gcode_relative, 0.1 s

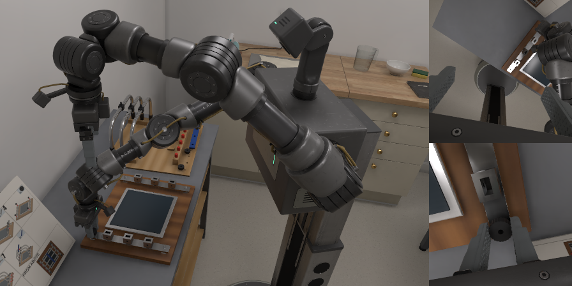R 656 -91 51, 0 0 -100, 39 92 0, 26. L 593 98 539, 0 0 -100, 0 -100 0, 110. Base. Camera 502 821 1054, -21 -79 -58, -98 21 7

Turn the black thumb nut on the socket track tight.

T1 G91 G1 X0.0 Y0.0 Z0.0 A0.0 B0.0 C0.0 S37.3
